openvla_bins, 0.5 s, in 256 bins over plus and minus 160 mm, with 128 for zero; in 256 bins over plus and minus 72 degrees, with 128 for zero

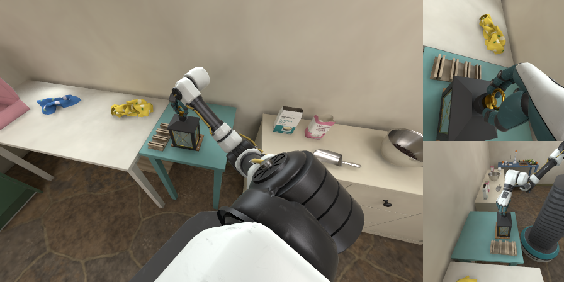R -139 -133 736, 1 62 79, -77 -50 40, 26, tips 14 26 124, 24 67 125, 6 67 125, -10 40 65, -21 39 59. Base. Head -47 51. Camera 719, 0 -62 -78

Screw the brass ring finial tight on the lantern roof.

128 128 128 128 127 126 8 130 152 119 126 116 124 127 116 123 128 128 125 128 128 125 128 128 128 128 128
